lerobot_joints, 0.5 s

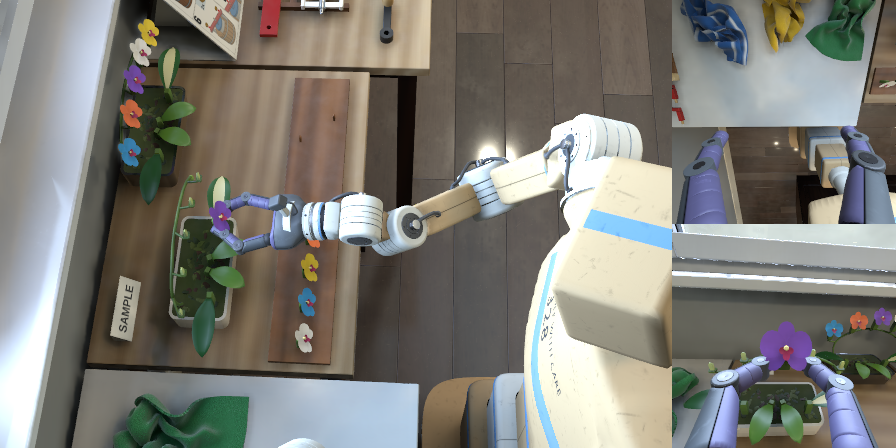R joints 23 17 -31 107 33 -49 96, 599 -261 231, 97 -8 -21, -8 -100 1, 9, tips 0 -12 145, 0 13 146. L joints 141 7 -146 60 -85 64 -150, 453 280 389, 0 0 -100, 0 -100 0, 126, tips 0 75 146, 0 -74 147. Torso joints 496. Base. Camera 322 420 1664, 6 -43 -90, -100 -3 -5
{"right_j1.pos": 23.3, "right_j2.pos": 16.9, "right_j3.pos": -31.2, "right_j4.pos": 107.3, "right_j5.pos": 32.9, "right_j6.pos": -49.3, "right_j7.pos": 96.3, "right_grip.pos": 7, "right_thumb_x.pos": 0.0, "right_thumb_y.pos": -12.3, "right_thumb_z.pos": 145.4, "right_index_x.pos": 0.0, "right_index_y.pos": 12.8, "right_index_z.pos": 146.0, "left_j1.pos": 141.3, "left_j2.pos": 6.6, "left_j3.pos": -146.0, "left_j4.pos": 59.7, "left_j5.pos": -84.7, "left_j6.pos": 64.0, "left_j7.pos": -150.3, "left_grip.pos": 100, "left_thumb_x.pos": 0.0, "left_thumb_y.pos": 74.5, "left_thumb_z.pos": 146.0, "left_index_x.pos": 0.0, "left_index_y.pos": -74.1, "left_index_z.pos": 146.5, "t1.pos": 496.2, "forward.pos": 0.0, "left.pos": 0.0, "turn_left.pos": 0.0}

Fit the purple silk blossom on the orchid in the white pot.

{"right_j1.pos": 32.0, "right_j2.pos": 13.1, "right_j3.pos": -28.9, "right_j4.pos": 92.4, "right_j5.pos": 24.0, "right_j6.pos": -44.9, "right_j7.pos": 102.6, "right_grip.pos": 0, "right_thumb_x.pos": 0.0, "right_thumb_y.pos": -1.8, "right_thumb_z.pos": 140.7, "right_index_x.pos": 0.0, "right_index_y.pos": -4.1, "right_index_z.pos": 138.2, "left_j1.pos": 141.4, "left_j2.pos": 6.7, "left_j3.pos": -145.7, "left_j4.pos": 59.9, "left_j5.pos": -84.8, "left_j6.pos": 63.9, "left_j7.pos": -150.2, "left_grip.pos": 100, "left_thumb_x.pos": 0.0, "left_thumb_y.pos": 74.5, "left_thumb_z.pos": 146.0, "left_index_x.pos": 0.0, "left_index_y.pos": -74.1, "left_index_z.pos": 146.5, "t1.pos": 496.3, "forward.pos": 0.1, "left.pos": -0.2, "turn_left.pos": 0.0}
